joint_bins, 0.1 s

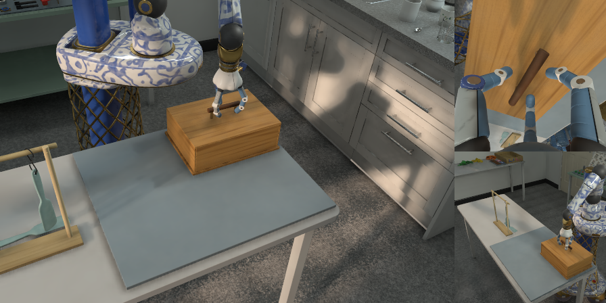R joints -3 34 -39 125 38 34 -15, 376 -188 160, -1 0 -100, 64 -77 -1, 62, tips 0 -42 147, 33 19 147, -32 19 146. Torso joints 590. Base. Camera 600 -1364 979, -13 75 -64, 97 22 6

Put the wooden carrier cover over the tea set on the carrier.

123 123 122 128 122 133 133 109 128 128 128 128 128 128 128 128 128 128 128 128 128
